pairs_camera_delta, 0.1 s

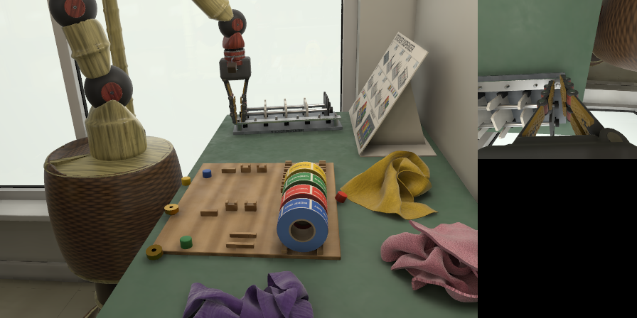R 0 -135 1421, 7 93 36, -100 4 8, 13. Camera 450, -7 -93 -36

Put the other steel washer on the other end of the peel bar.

position x=+0 y=+0 z=+0 grip=+12
